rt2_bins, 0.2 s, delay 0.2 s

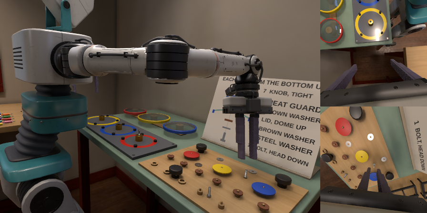R 372 -629 71, -16 -21 -97, 79 -61 0, 24. L 329 377 135, 0 -17 -99, -100 0 0, 128. Base. Camera -190 -850 308, 67 71 -19, 73 -68 4

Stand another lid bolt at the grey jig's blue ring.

0 128 127 127 142 118 126 208 128 128 128 128 128 128 0 128 128 128
